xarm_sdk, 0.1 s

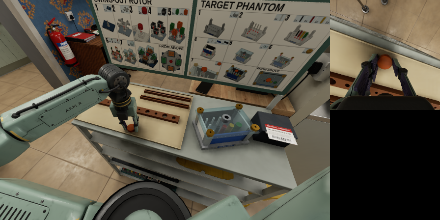R 592 -20 888, 0 0 -100, 35 94 0, 37. Base. Head -23 47. Camera 229 -31 1347, 63 -27 -73, -39 -92 0
arm.set_servo_cartesian([592.4, -20.0, 888.2, -179.9, 0.2, 159.6])
arm.set_gripper_position(264)
base.move(0.0, 0.0, 0.0)
head.move(-23.0, 47.0)

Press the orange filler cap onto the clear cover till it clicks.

arm.set_servo_cartesian([592.0, -20.9, 902.7, -179.9, 0.3, 159.6])
arm.set_gripper_position(200)
